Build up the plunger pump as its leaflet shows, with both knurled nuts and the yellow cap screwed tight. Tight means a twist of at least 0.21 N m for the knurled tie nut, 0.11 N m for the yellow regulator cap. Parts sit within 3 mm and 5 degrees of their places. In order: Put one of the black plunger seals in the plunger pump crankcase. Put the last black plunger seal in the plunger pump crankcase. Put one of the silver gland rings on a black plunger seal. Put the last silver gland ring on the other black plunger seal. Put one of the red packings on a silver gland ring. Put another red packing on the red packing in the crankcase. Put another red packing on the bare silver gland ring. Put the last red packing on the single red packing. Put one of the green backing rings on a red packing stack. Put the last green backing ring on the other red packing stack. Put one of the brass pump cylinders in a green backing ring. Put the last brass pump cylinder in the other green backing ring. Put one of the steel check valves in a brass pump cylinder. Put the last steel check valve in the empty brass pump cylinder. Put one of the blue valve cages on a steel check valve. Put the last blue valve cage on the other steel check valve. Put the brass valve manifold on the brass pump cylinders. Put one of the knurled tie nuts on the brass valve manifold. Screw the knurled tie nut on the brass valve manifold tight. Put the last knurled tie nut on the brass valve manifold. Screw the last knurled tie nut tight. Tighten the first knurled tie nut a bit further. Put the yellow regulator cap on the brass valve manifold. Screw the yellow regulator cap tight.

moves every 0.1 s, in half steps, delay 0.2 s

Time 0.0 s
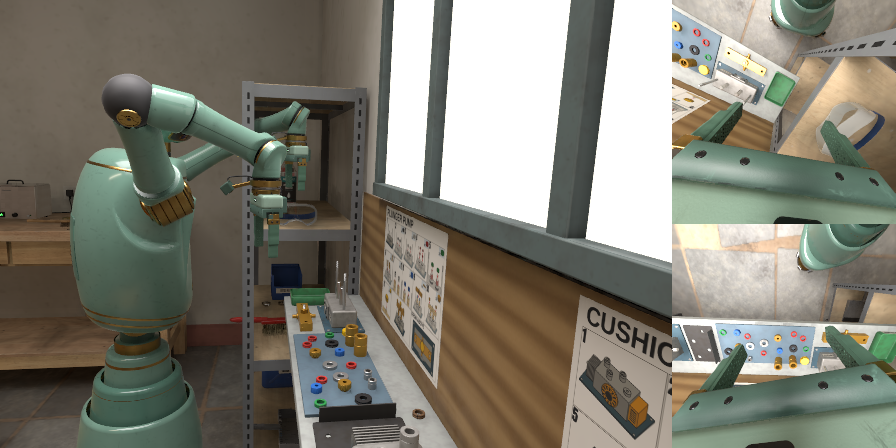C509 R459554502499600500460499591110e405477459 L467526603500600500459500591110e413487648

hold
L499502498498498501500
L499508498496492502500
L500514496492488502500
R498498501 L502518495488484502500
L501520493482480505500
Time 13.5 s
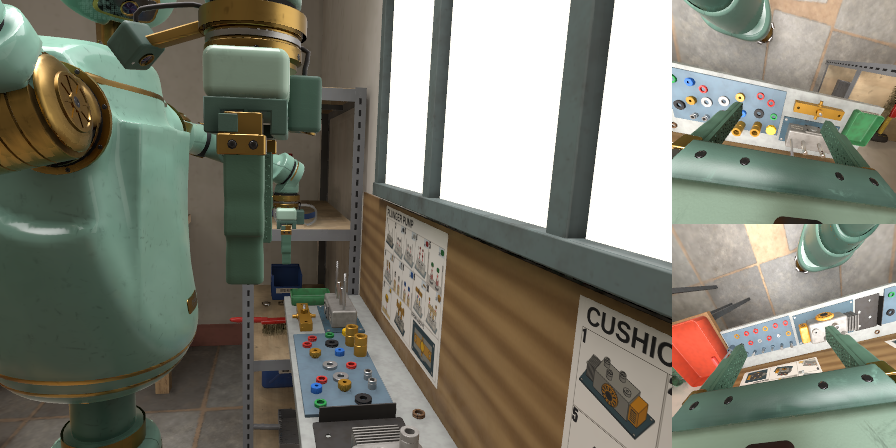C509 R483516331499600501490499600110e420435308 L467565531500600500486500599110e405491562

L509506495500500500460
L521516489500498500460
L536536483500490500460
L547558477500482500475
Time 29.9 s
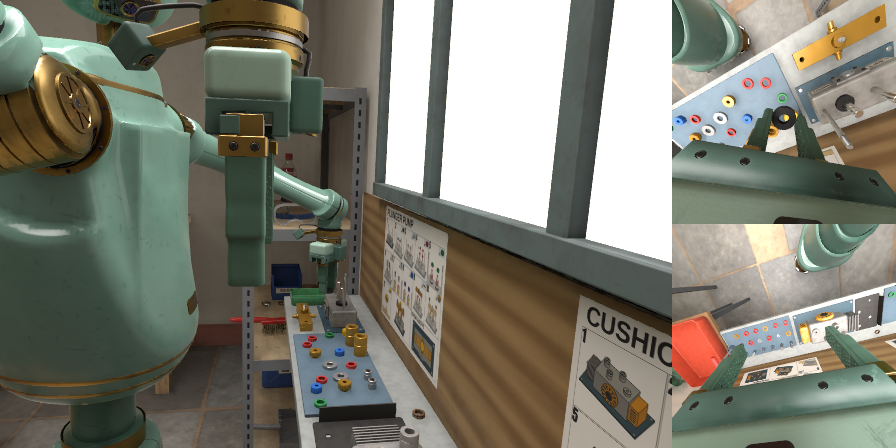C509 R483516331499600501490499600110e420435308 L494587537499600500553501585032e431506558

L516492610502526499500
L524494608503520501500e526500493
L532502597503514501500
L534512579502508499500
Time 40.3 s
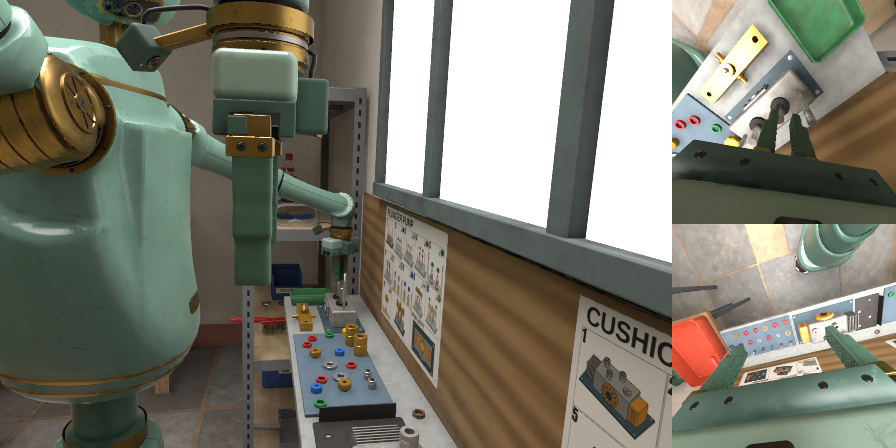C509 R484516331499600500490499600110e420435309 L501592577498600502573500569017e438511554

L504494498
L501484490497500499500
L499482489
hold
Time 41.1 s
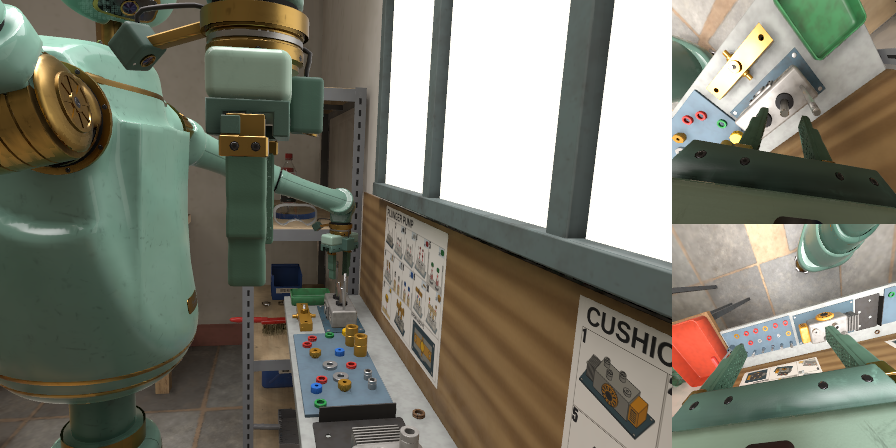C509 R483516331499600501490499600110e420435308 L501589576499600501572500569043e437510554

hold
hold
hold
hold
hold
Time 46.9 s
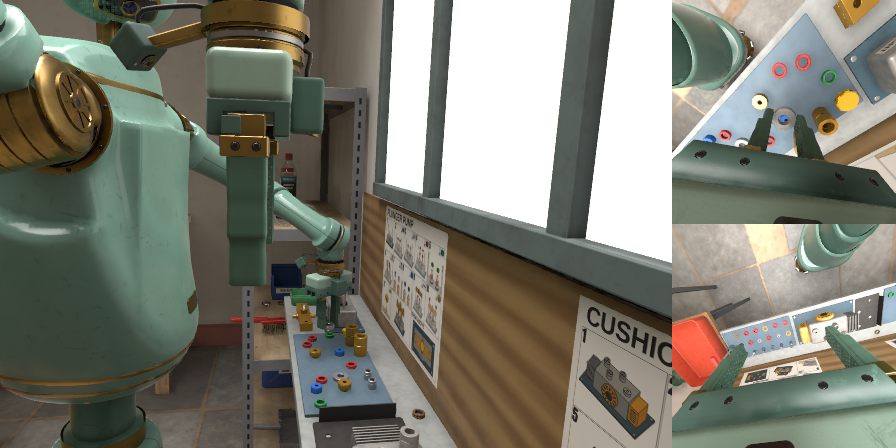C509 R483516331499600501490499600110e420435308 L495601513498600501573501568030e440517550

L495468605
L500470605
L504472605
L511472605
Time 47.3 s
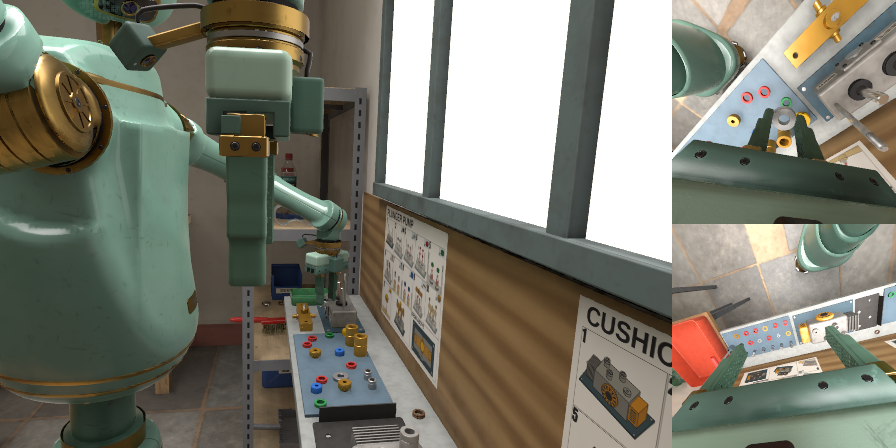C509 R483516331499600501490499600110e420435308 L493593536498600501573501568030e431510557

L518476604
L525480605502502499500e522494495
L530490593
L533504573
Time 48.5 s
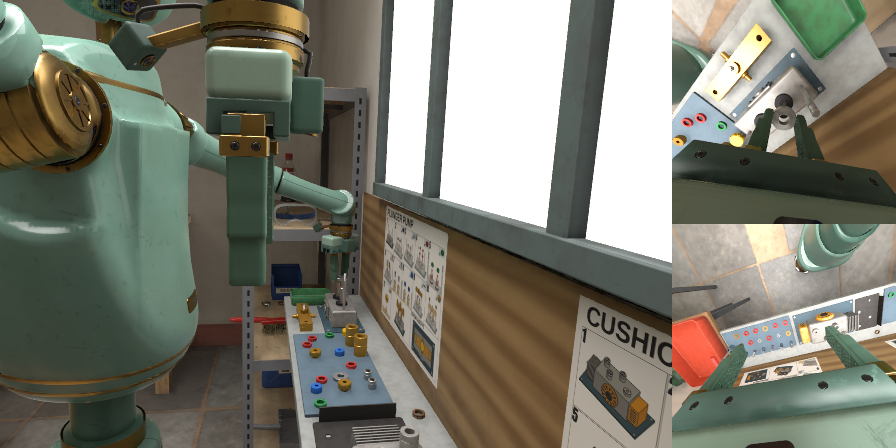C509 R483516331499600501490499600110e420434308 L501591576498600501574501568030e438510554

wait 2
L500506500
L500514500
L500516500
L500520500
L500532500
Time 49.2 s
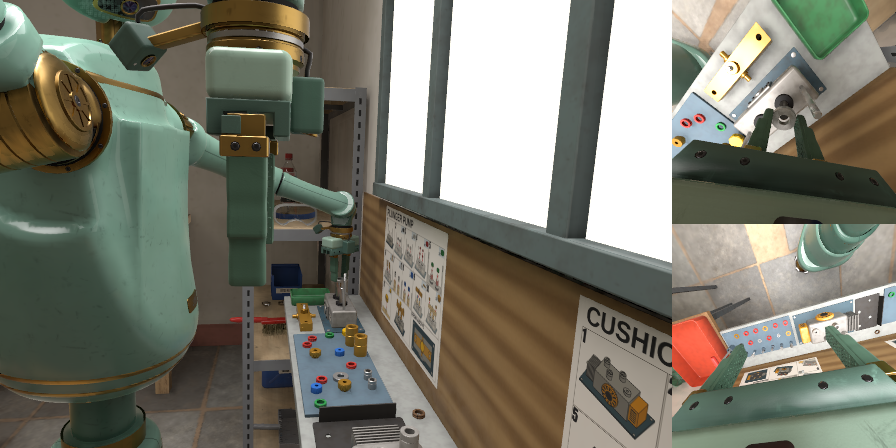C509 R483516331499600501490499600110e420434308 L501592576498600501574501568030e439511553

L500542500
L500540500
L500532500
L500518500
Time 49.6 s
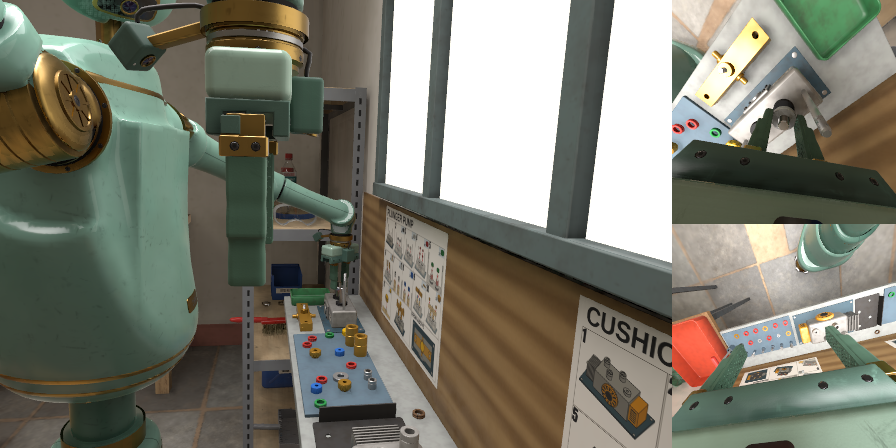C509 R483516331499600501490499600110e420434308 L501599576498600501574501568030e441515551

hold
L500502500
hold
L500502500500500500514
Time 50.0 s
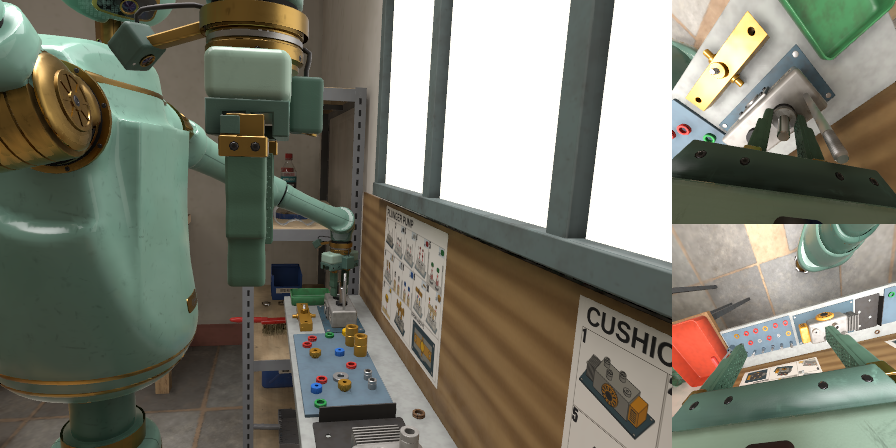C509 R483516331499600501490499600110e420434308 L501603576498600501574501568030e443517549

hold
hold
hold
L500494500
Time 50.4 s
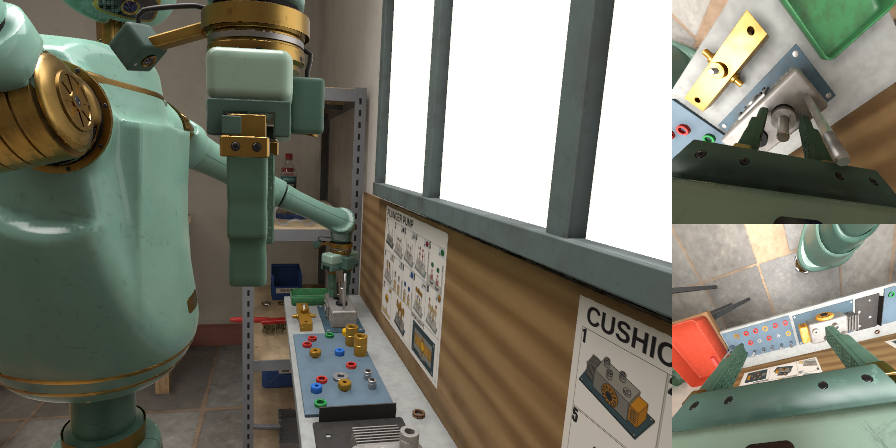C509 R484517331499600501490499600110e420434308 L501603576498600501574501568044e443517549

L499478498
L498454496500498500500
L498428488500492500500
L496412471500484500500
L496414446500472500500
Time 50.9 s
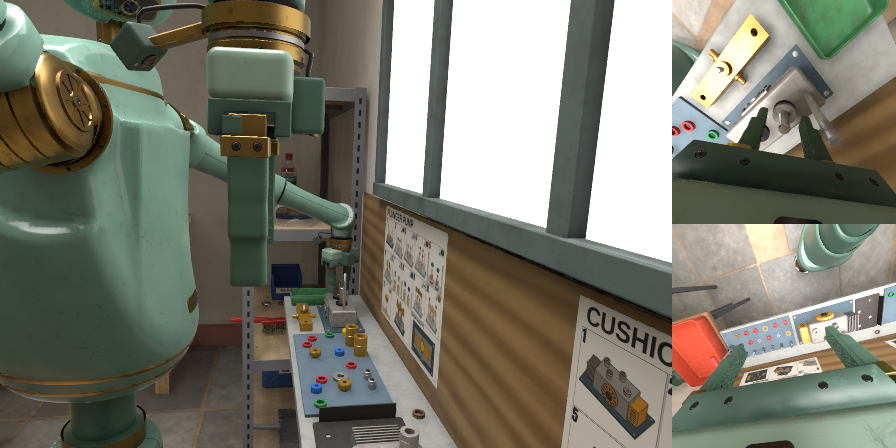C509 R484516331499600501490499600110e420434308 L501598575498600501573501568044e440514551

L495428423498460501500
L494452408498450501500
L492470397498446501500
L492488393498444501500e507488501
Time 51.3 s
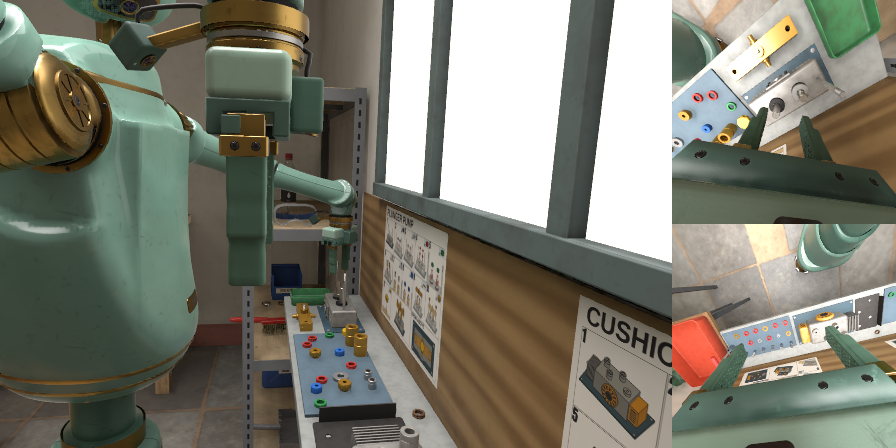C509 R483516331499600501490499600110e420434308 L501581565499600501558500581044e433505557

L491500391498444501500
L494510392498444501500
L494518392498444501500
L495526394498444501500
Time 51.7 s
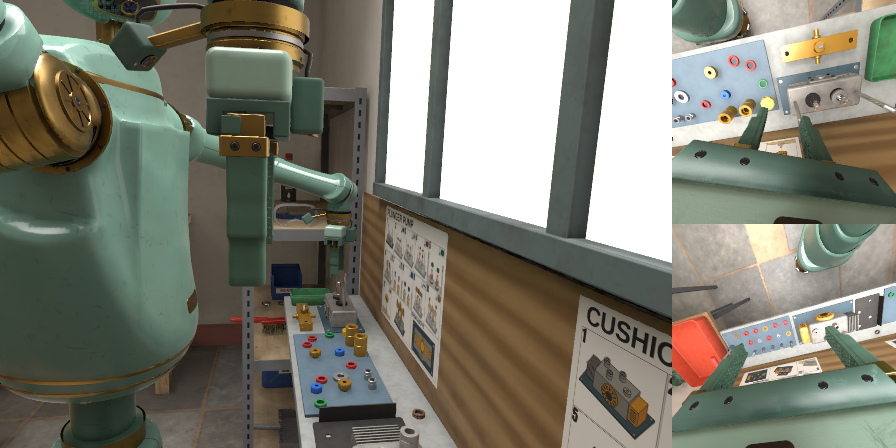C509 R483517331499600501490499600110e420434308 L500577542499600502520499598044e433503558

L496532395498444501500
L500534398498444501500
L500538400498444501500
L502544403500444500500
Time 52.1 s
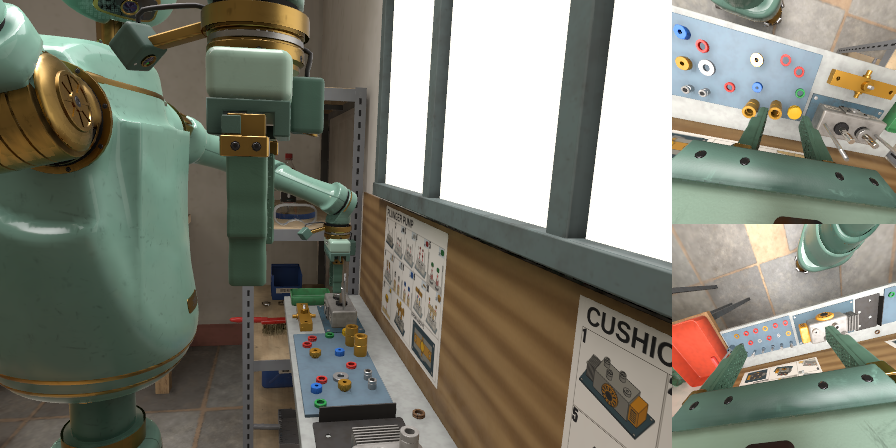C509 R483516331499600500490499600110e420434308 L499583519498600501478498598044e440507554

L505548404500444500500
L507552408500448500500
L509556411500456500500
L513562418499468498500
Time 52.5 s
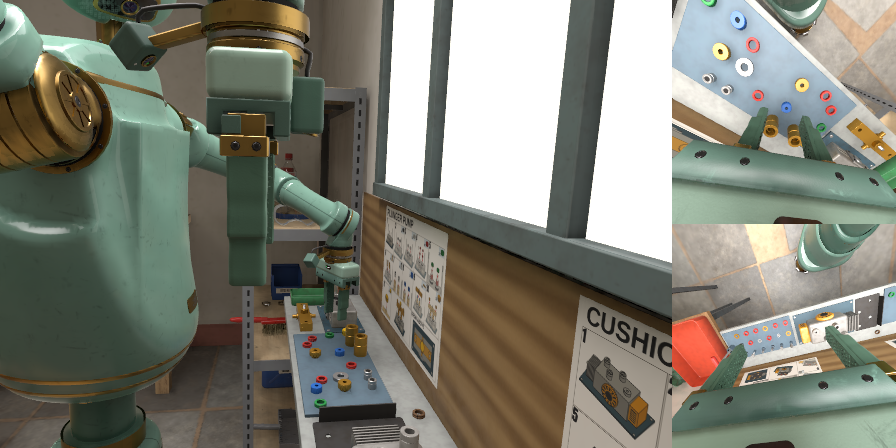C509 R483516331499600500490499600110e420434308 L500593498498600501440498580044e451515545

L515562431499478498500
L510552456499488498500
L504538482
L503520496
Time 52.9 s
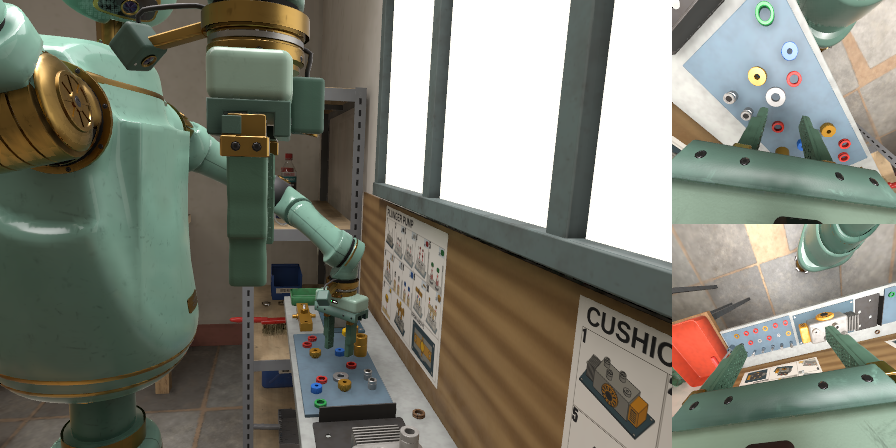C509 R483516331499600500490499600110e420434308 L502606480497600501421497562044e460525531

hold
L500498500
hold
hold
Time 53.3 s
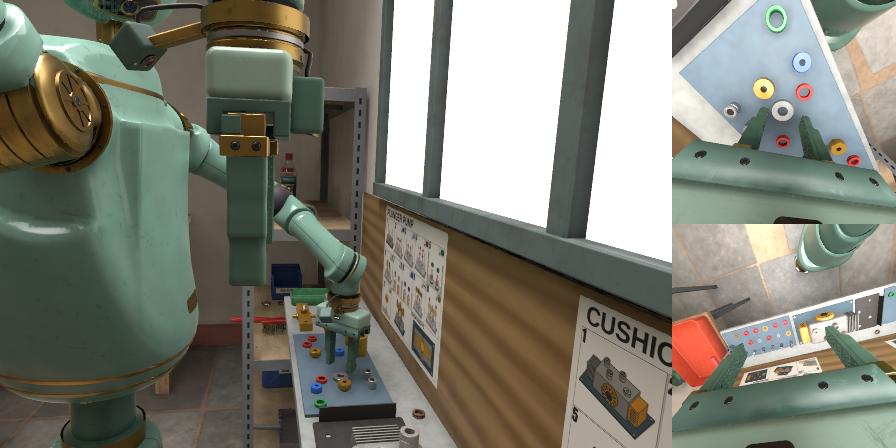C509 R483516331499600501490499600110e420434308 L503611477498600501420498561044e461528528

hold
L501512497
L503524496
L501526497
L500524500
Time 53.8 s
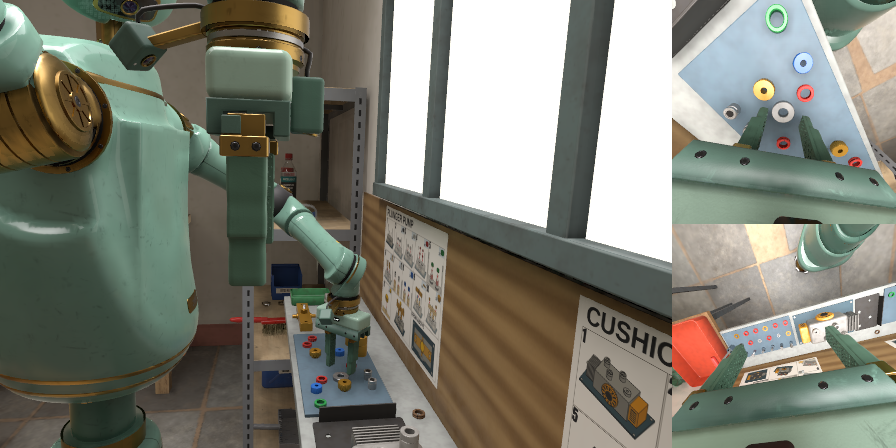C509 R483516331499600501490499600110e420434308 L503613477498600501421498561044e461528528

L498514501
L500504500
hold
hold
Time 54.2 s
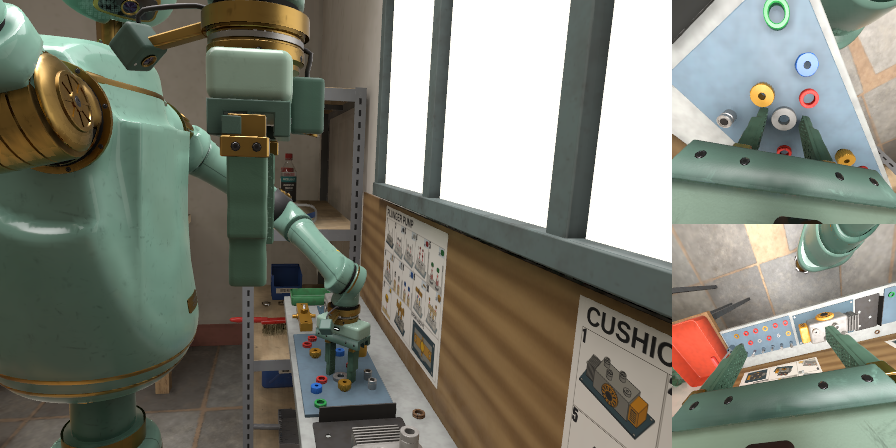C509 R483516331499600501490499600110e420434308 L503617477498600501421498561044e461531525

hold
L500498500500500500460
L498498501500500500460
L500500500500500500464
L500500500
L498488501
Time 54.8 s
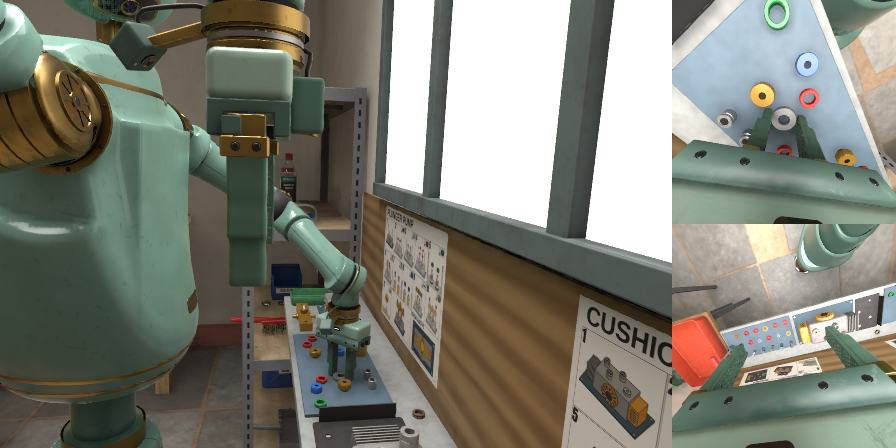C509 R483516331499600501490499600110e420434308 L503617477498600501421498561033e461531525

L497470506
L493450524
L486438551500498500500
L479434570501496502500
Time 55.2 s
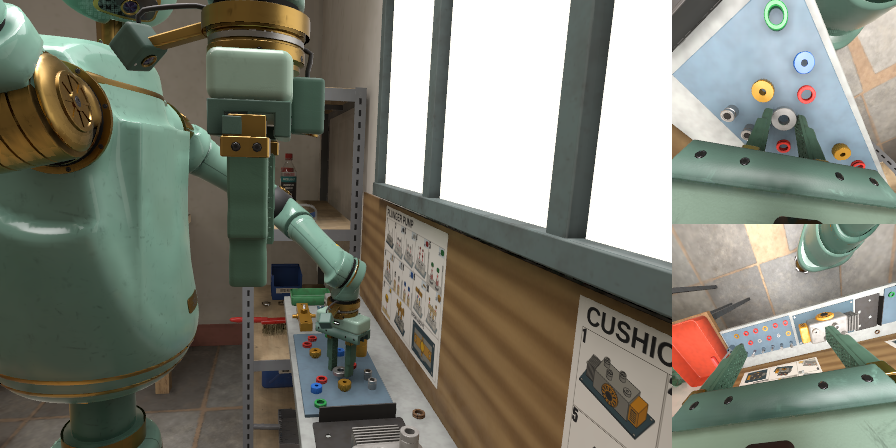C509 R484517331499600501490499600110e420434308 L503613478498600501421498561033e461529527

L475438580501496502500
L475442584501494502500
L474444587501494502500
L476444590501494502500
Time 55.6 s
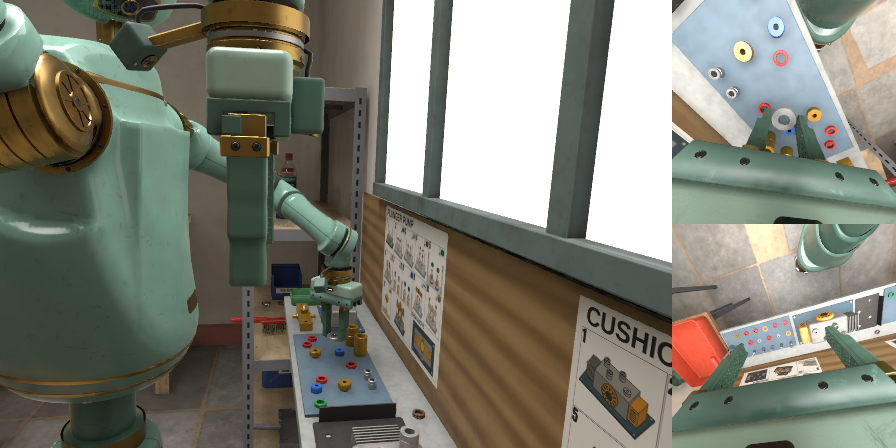C509 R483516331499600501490499600110e420434308 L499599493499600501419499559033e454520540

L478448589499492503500
L480450590498492501500
L484450593500494500500
L487452593501494502500
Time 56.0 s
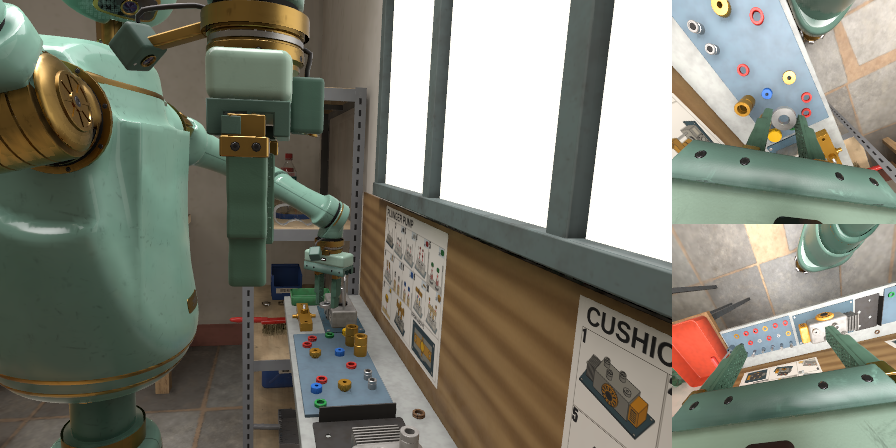C509 R483516331499600501490499600110e420434308 L494587512498600500416498554033e442510552

L492454595501492502500
L498458597500492500500
L505462597502492499500
L516472598503494501500
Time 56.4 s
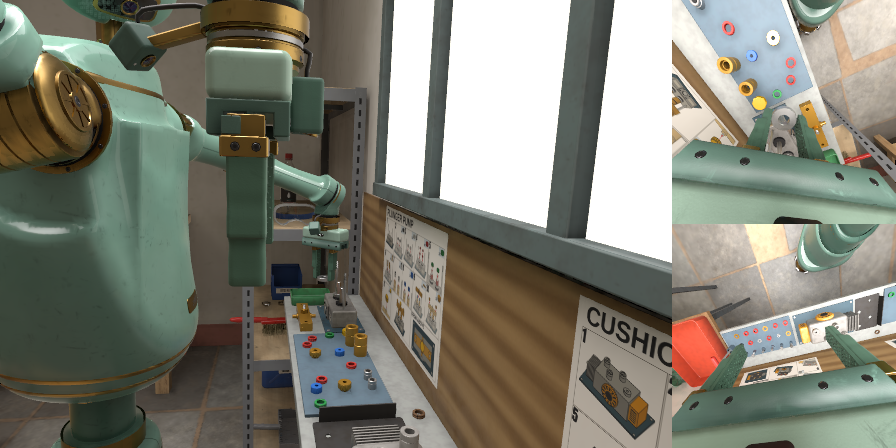C509 R483516331499600501490499600110e420434308 L492577533498600500413498549033e430502559

L532486597500494500500
L541512585500494500500
L549544566502494499500e548518483
L543566543504496498500
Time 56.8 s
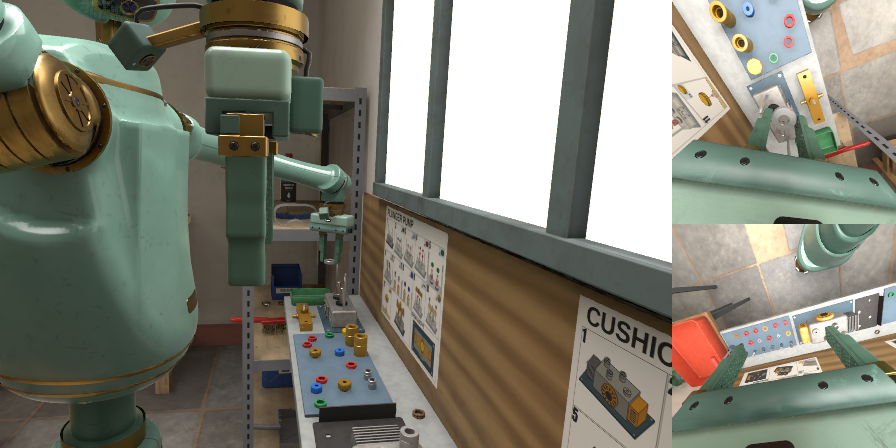C509 R483516331499600501490499600110e420434308 L496572554498600499411498545033e427499560

L529572521504498498500
L513564507
L504546500
L501526497
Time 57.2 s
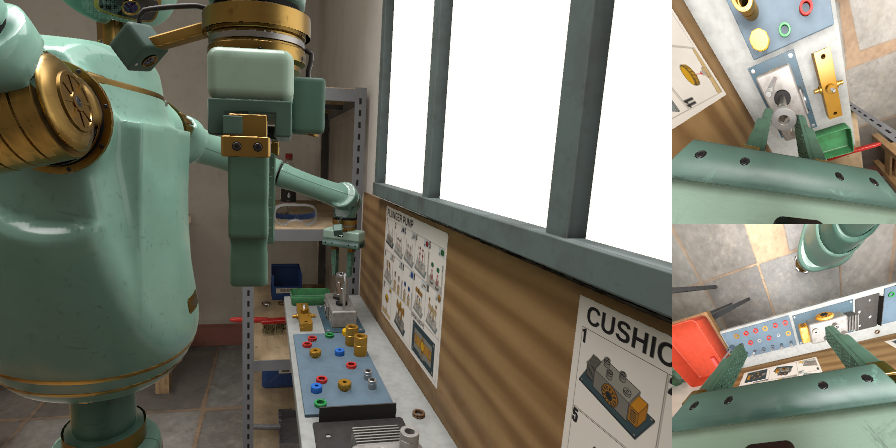C509 R484517331499600501490499600110e420434308 L504586562497600500410497543033e437505556

hold
hold
hold
hold
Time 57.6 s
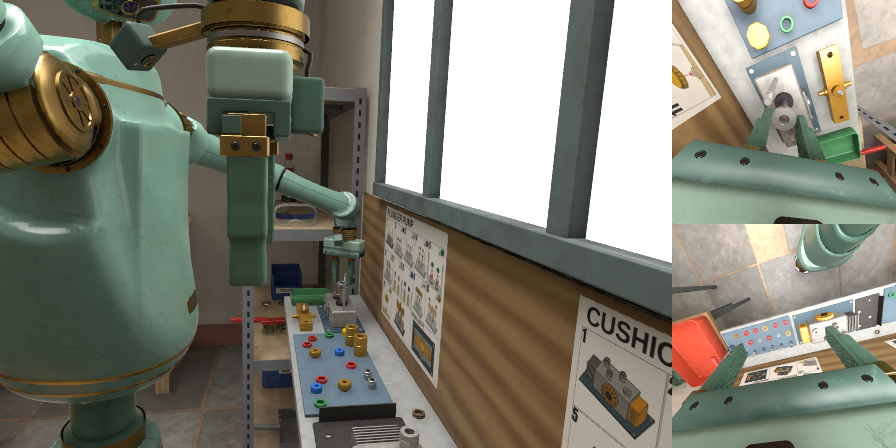C509 R483516331499600501490499600110e420434308 L504591562498600501410498543033e439508554

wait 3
L499504498
L499510498
L497512499
L499514498
L500518500499500498500
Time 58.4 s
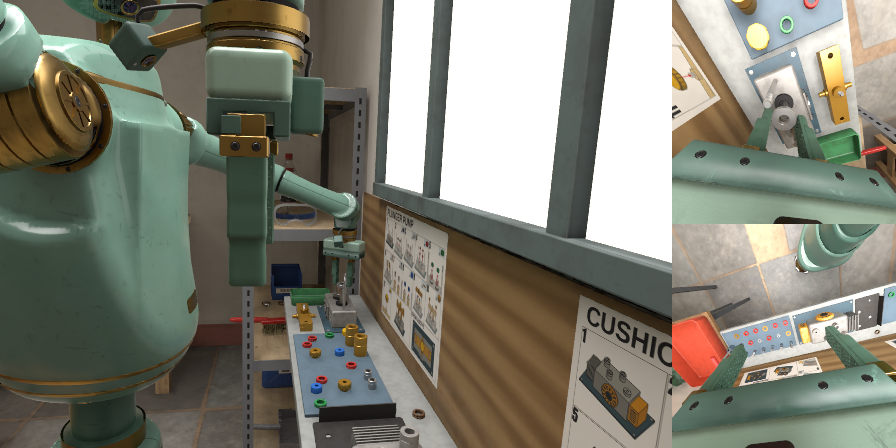C509 R483516331499600501490499600110e420434308 L504592562498600501410498543033e439509554

L500524500
L500532500
L500538500
L500532500
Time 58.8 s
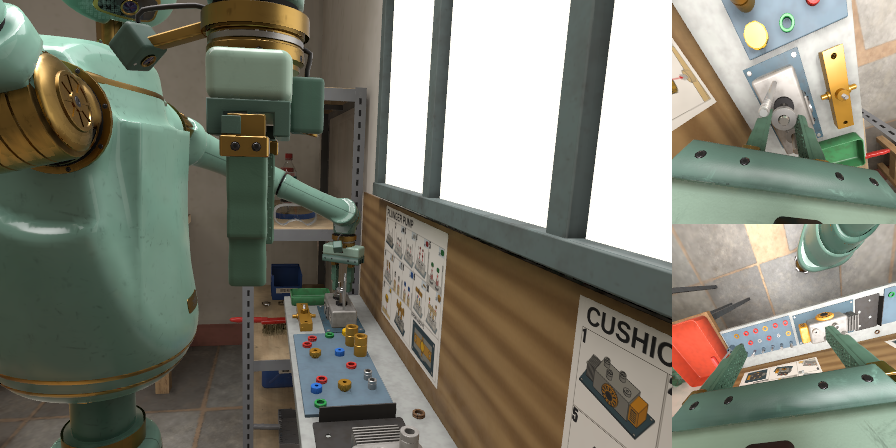C509 R483516331499600501490499600110e420434308 L504596562498600500410498543033e439510553

L500522500
L500510500
L500502500
hold
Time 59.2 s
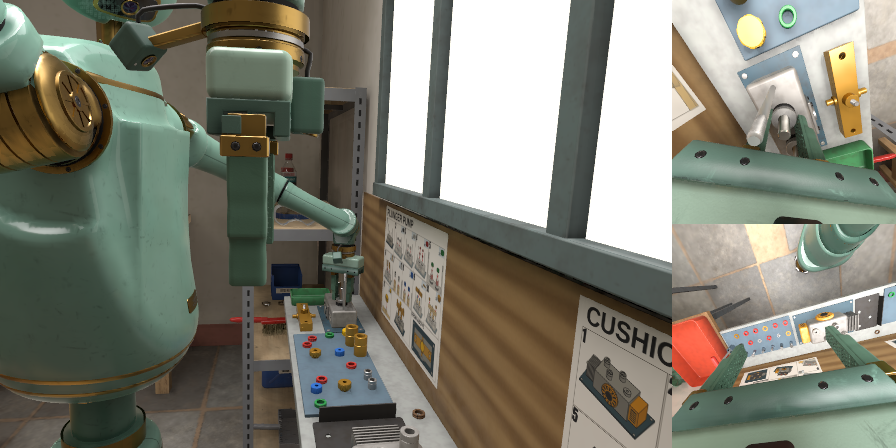C509 R483516331499600501490499600110e420434308 L504603562498600500410498543033e441514551

hold
L500502500500500500510
hold
hold
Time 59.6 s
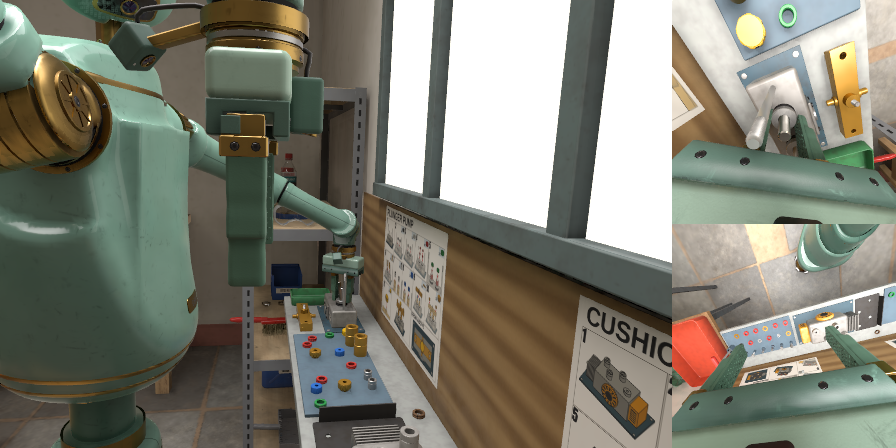C509 R483516331499600501490499600110e420434308 L504603562498600500410498543035e442514551

hold
L498486501
L498466501
L498438496
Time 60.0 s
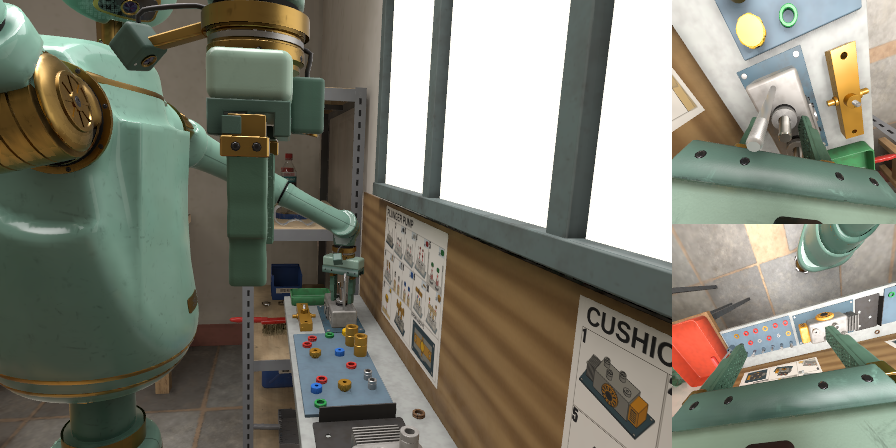C509 R483516331499600501490499600110e420434308 L504603562498600500410498543043e442514551

L496410493
L492394489
L489390483
L484394475
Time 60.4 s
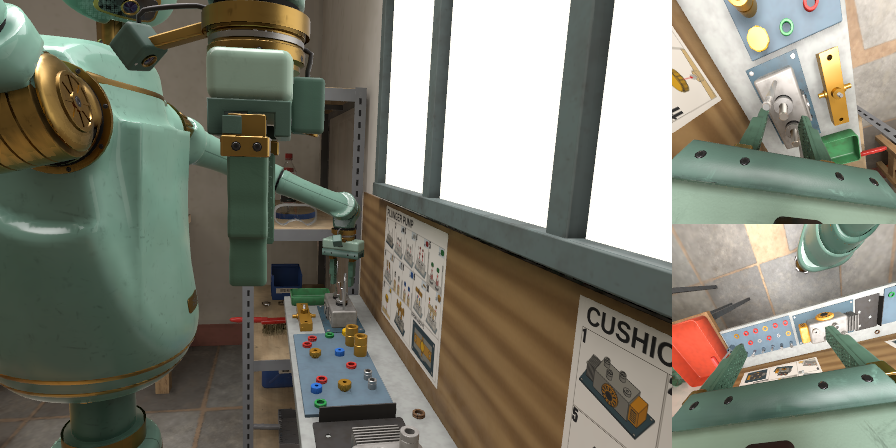C509 R484516331499600501490499600110e420434308 L503588561499600501410499543043e437508555

L479398466
L474408452
L467426438
L461464428
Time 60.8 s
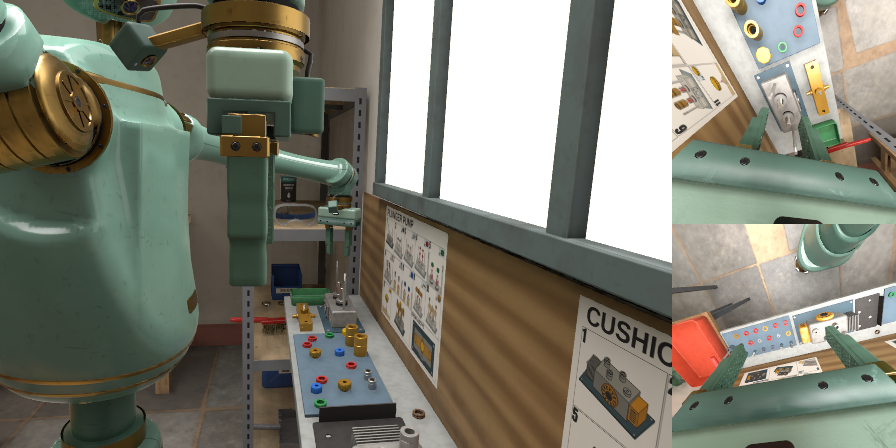C509 R483516331499600501490499600110e420434308 L500565555499600501410499543043e430499559

L458514423
L461556428
L469582442
L475596454e515520494
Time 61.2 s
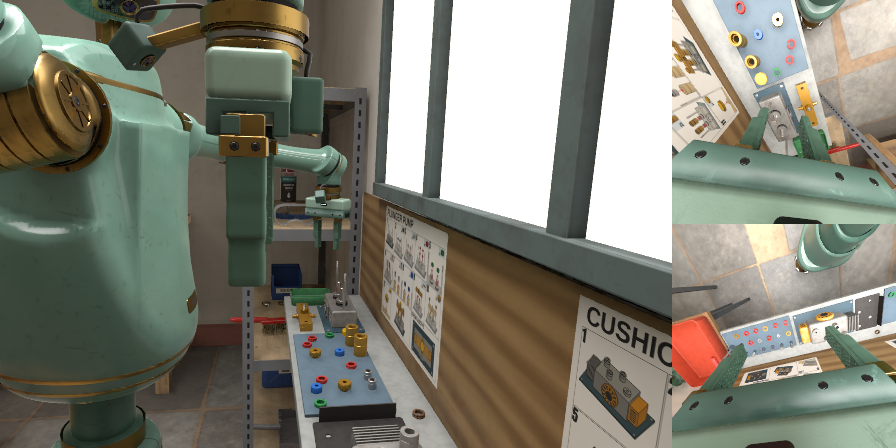C509 R483516331499600501490499600110e420434308 L492562539499600501410499543043e424496561

L480602463e519526492
L486604469
L487606475
L491606482
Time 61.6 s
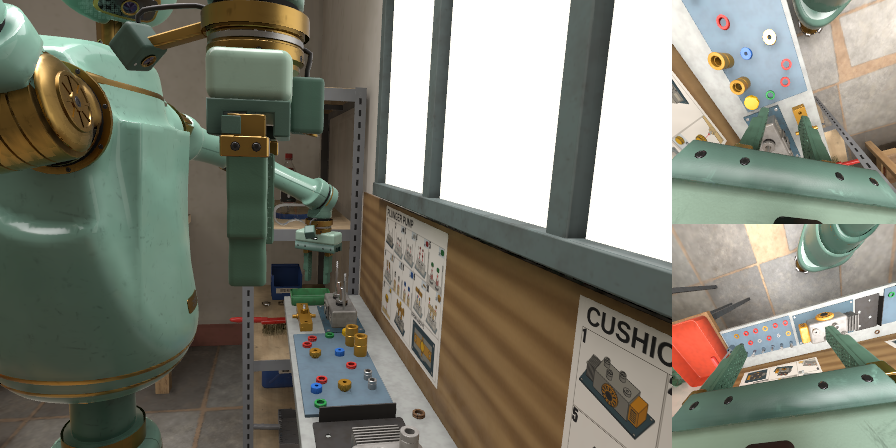C509 R483516331499600501490499600110e420434308 L487583530498600501410498543043e427501560

L495604487
L496586493500498500500
L499560498
L500536500
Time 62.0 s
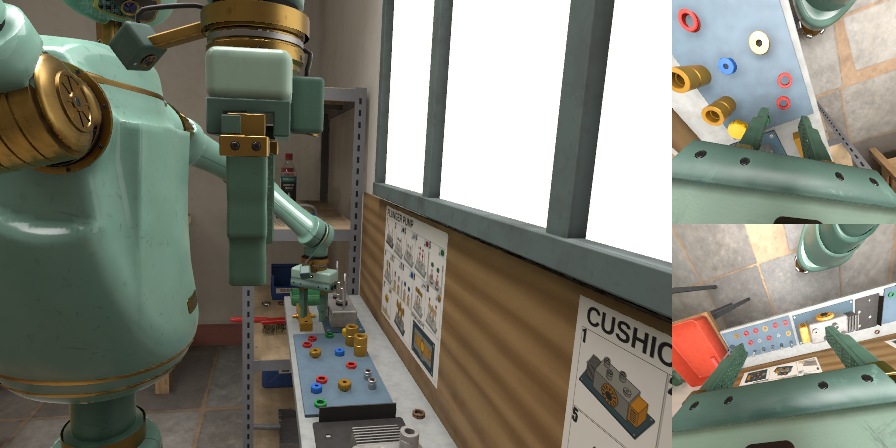C509 R483516331499600501490499600110e420434308 L485606526498600500410498543043e432511556

hold
hold
hold
hold
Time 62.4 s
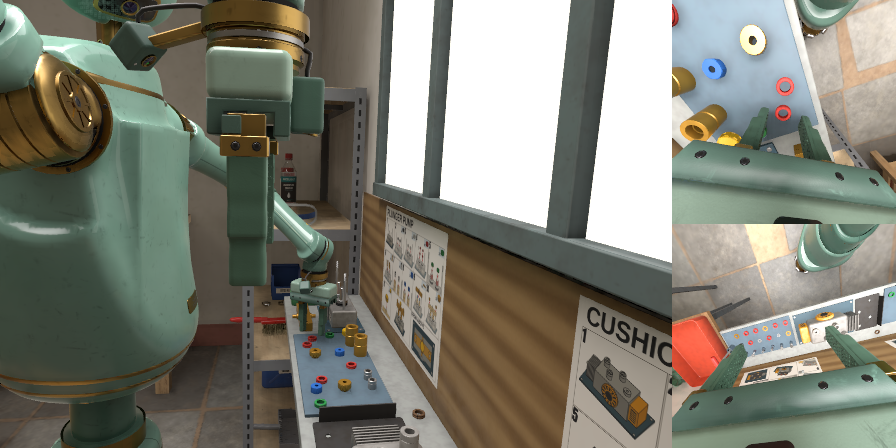C509 R483516331499600501490499600110e420434308 L485612526498600501409498542043e434515554

hold
L500510500500500500492
L500518500
L500520500
L500518500
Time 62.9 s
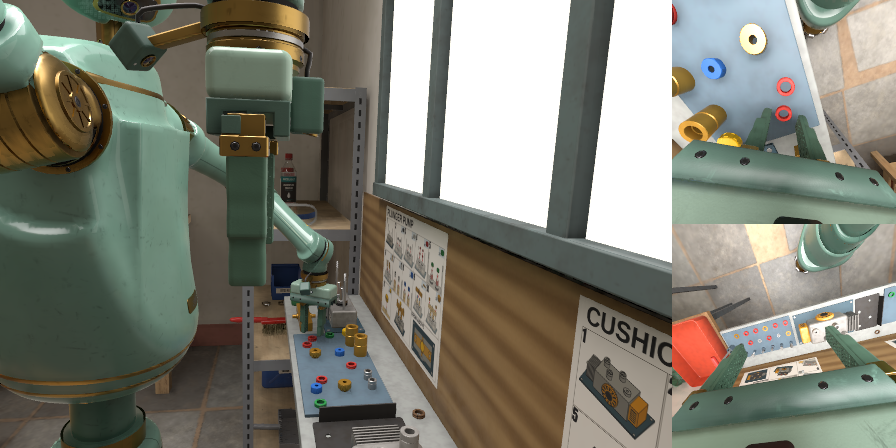C509 R483516331499600501490499600110e420434308 L485614526498600501409498542035e434516553

L500510500
hold
hold
hold
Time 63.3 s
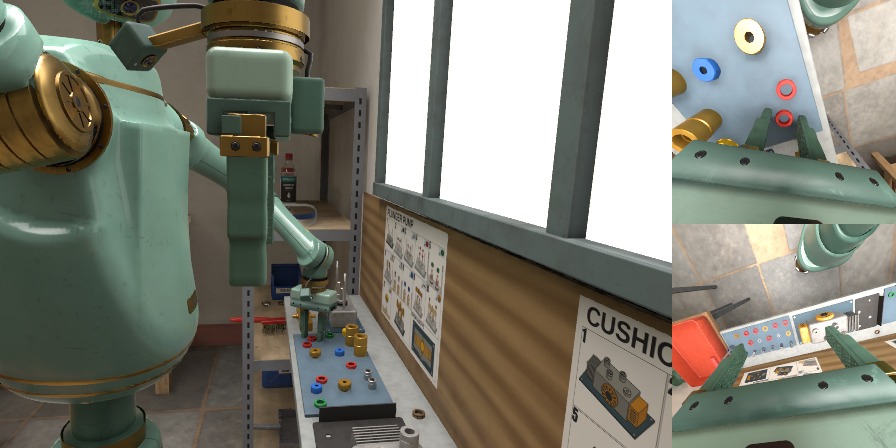C509 R483516331499600501490499600110e420434308 L485617526498600501409498542035e435518552

hold
L500500500499500498481
hold
L500500500500500500500
hold
L500488500
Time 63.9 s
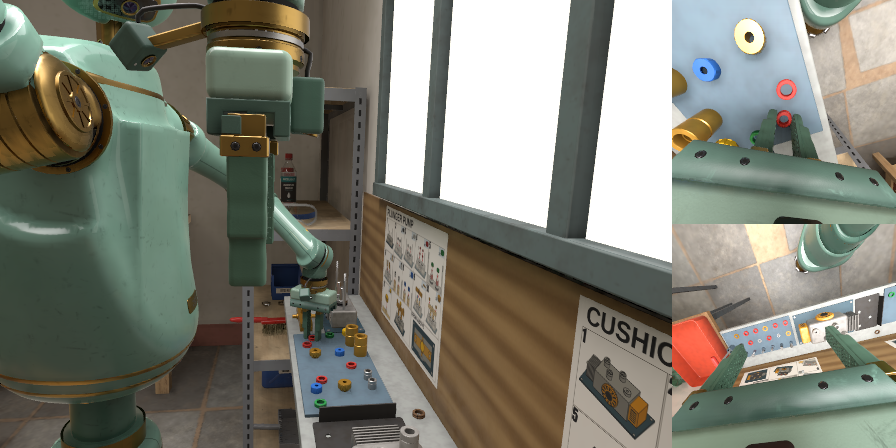C509 R483516331499600501490499600110e420434308 L485617526499600500409499542018e435518552

L499470503
L501448515500500500497
L506428533
L511420551
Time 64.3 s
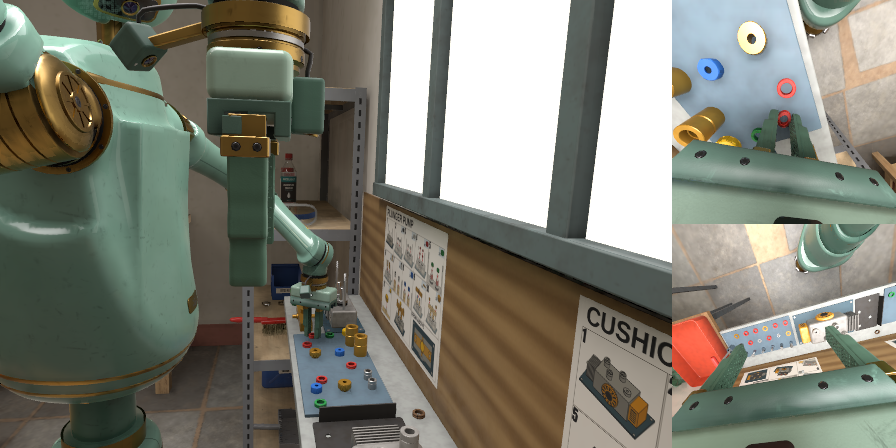C509 R484517331499600501490499600110e420434308 L485614526498600500409498542018e434516553

L511422562
L513424566
L516428568
L524432574
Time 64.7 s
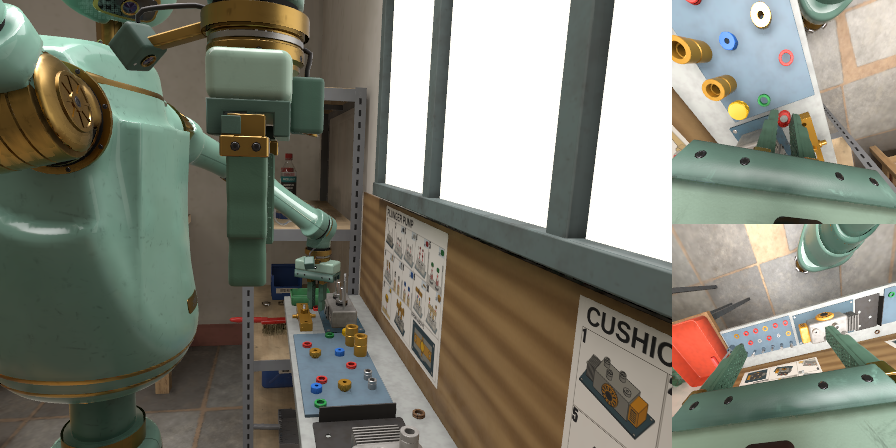C509 R483516331499600501490499600110e420434308 L487598536499600500409499542017e429507558

L532440576
L544460569502502499500
L557484560
L553514544e556514481
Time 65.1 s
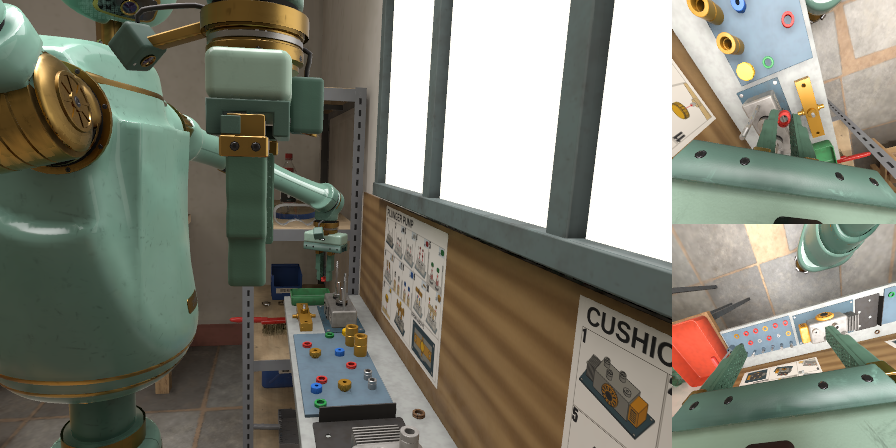C509 R483516331499600501490499600110e420434308 L492583552498600500409499542017e426502560

L538540525
L522548511
L506542503
L500524500
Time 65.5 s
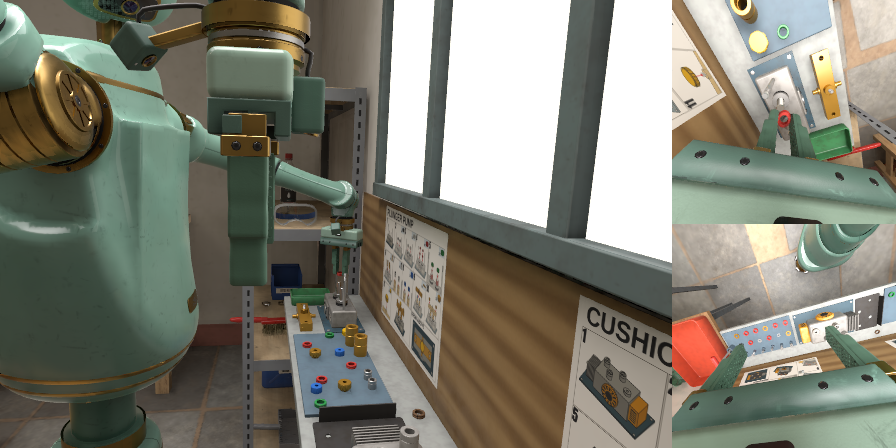C509 R484516331499600501490499599110e420434308 L503585562498600500410499543017e436504556

L499510498
hold
hold
hold
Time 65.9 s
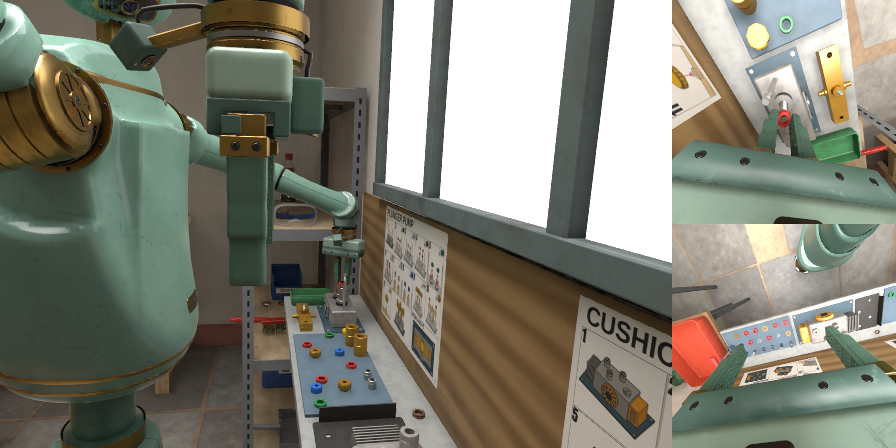C509 R483516331499600501490499599110e420434308 L504591562499600501410499543017e438507554

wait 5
L500500500
L500504500
L499508498
L499510498
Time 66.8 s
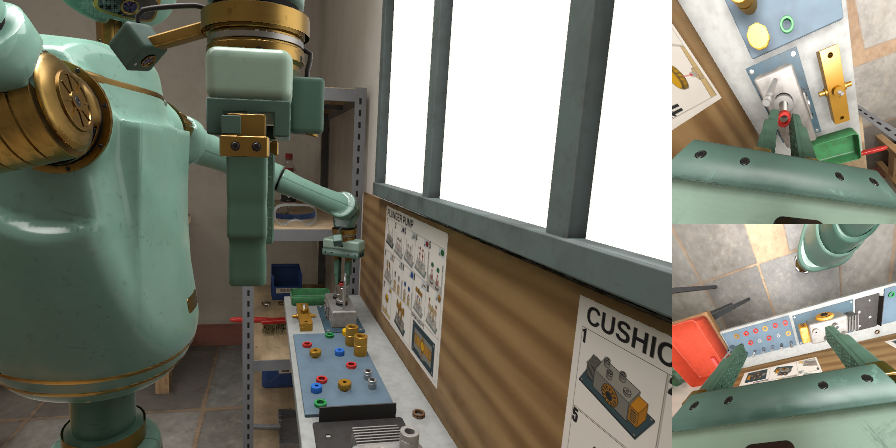C509 R483516331499600501490499600110e420434308 L504591562499600501410499543017e438507554

L500508500
hold
hold
hold
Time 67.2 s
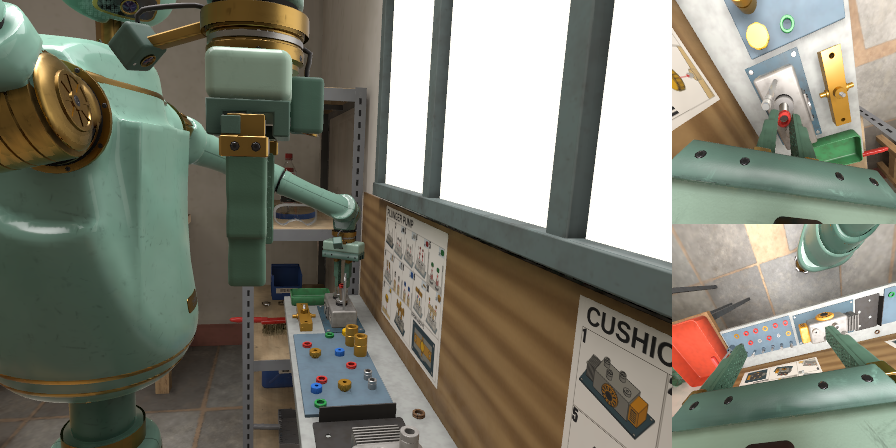C509 R483516331499600501490499600110e420434308 L504592562499600501410499543017e439508554

L500502500500500500505
hold
hold
hold
L497500499
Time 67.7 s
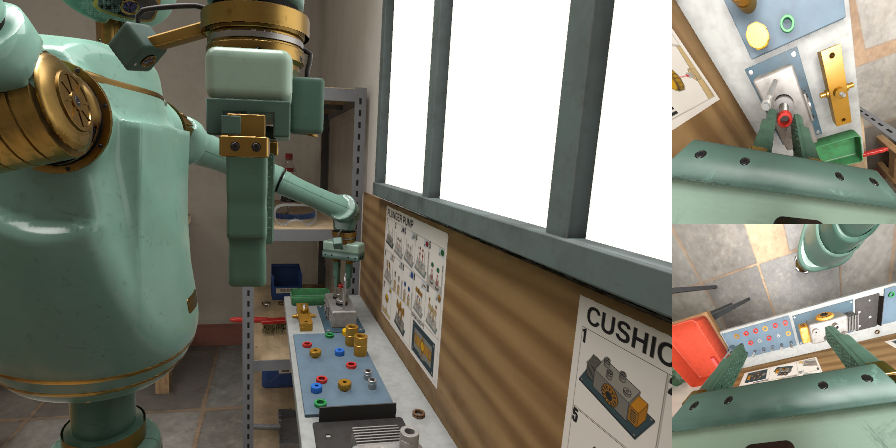C509 R483517331499600501490499600110e420434308 L504593562499600501410499543022e439508554

L500504500
L500508500
L500514500
L500522500
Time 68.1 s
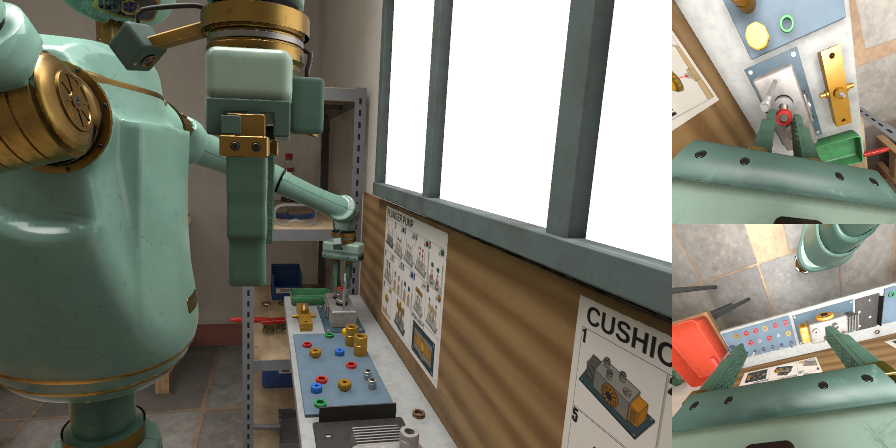C509 R483516331499600501490499600110e420434308 L504593562499600501410499543022e439509554

L500532500
L500532500
L500522500
L500510500
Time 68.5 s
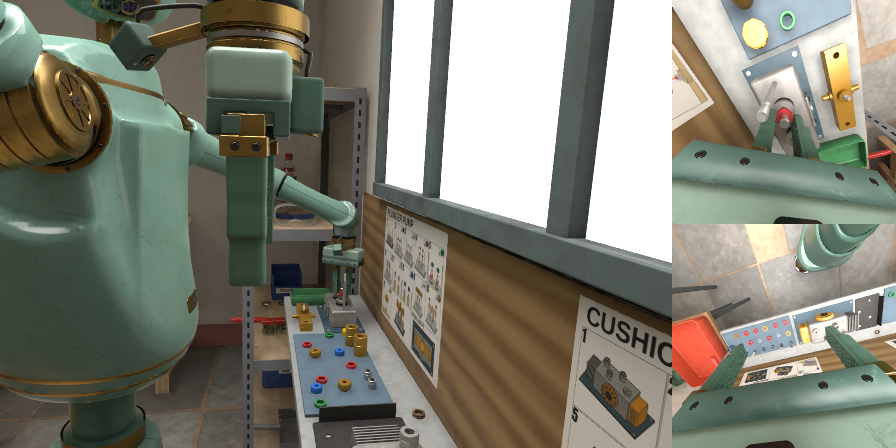C509 R483516331499600501490499600110e420434308 L504598562499600501410499543023e440511552

hold
hold
hold
L499504498500500500512
